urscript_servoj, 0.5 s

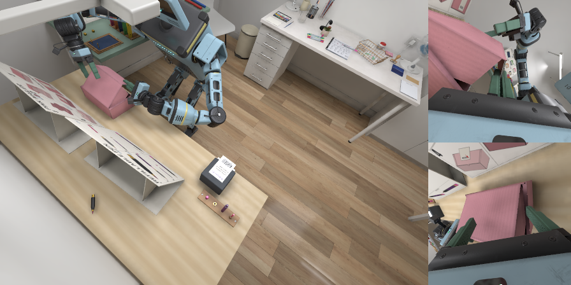R joints 142 39 -91 94 -67 69 55, 584 -104 139, 13 49 -86, 2 -87 -49, 110. L joints 91 45 -55 110 -40 40 -10, 502 39 138, -2 -100 0, -57 1 82, 2. Torso joints 242. Base. Camera 936 752 878, -51 -20 -84, -58 79 17
servoj([2.4739, 0.6828, -1.5826, 1.6339, -1.1706, 1.2078, 0.9589]) # right
rq_move(0) # right
servoj([1.5949, 0.7926, -0.9514, 1.9136, -0.6947, 0.6983, -0.1784]) # left
rq_move(250) # left
set_torso([0.242])
set_base([0.000, 0.000, 0.0000])

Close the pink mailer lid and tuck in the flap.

servoj([1.5442, 0.7555, -0.8941, 1.8837, -0.7477, 0.7393, -0.3947]) # left
rq_move(255) # left
